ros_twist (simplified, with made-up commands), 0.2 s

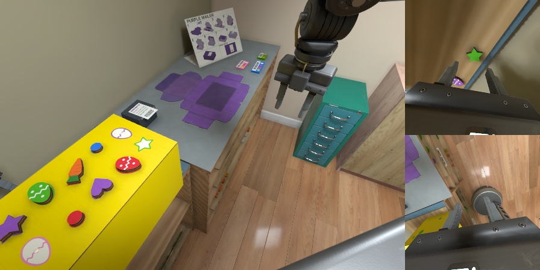R 437 -364 349, 0 0 -100, -81 -59 0, 50. L 621 479 103, 14 -9 -99, 51 86 0, 63. Base. Head -18 47. Camera 126 -24 674, 65 -21 -73, -31 -95 0

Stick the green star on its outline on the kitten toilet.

right_twist: {linear: {x: 0.000, y: 0.000, z: 0.000}, angular: {x: 0.00, y: 0.00, z: 0.00}}
right_gripper: {position: 0.050}
left_twist: {linear: {x: 0.002, y: 0.003, z: -0.052}, angular: {x: 0.00, y: -0.01, z: 0.01}}
left_gripper: {position: 0.063}
cmd_vel: {linear: {x: 0.000, y: 0.000}, angular: {z: 0.00}}
head: {pan: 0.00, tilt: 0.00}
